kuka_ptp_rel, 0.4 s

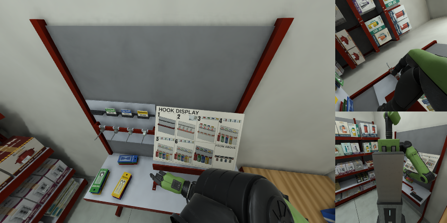R joints -49 27 121 18 -7, 316 -195 305, 81 3 -59, 49 53 70, 48, tips 15 3 125, 14 90 125, 6 43 74, -10 40 65. Torso joints 936. Base. Head -44 38. Camera 111 -61 924, 56 -55 -62, -70 -71 0

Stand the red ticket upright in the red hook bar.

PTP_REL {A1 -3.00, A2 0.43, A3 -8.77, A4 0.64, A5 -2.81}
GRIP(48.1)
